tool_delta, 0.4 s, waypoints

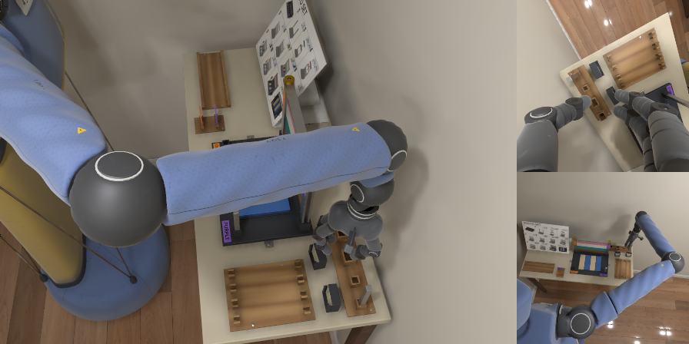R 193 968 484, -5 100 2, -92 -6 39, 38, tips 0 -31 177, 15 29 178, -15 30 178. Base. Camera 2066, 0 81 58, 100 0 0

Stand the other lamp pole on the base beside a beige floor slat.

R518399574502500525499t500500500i500500500m500500500 B500500500
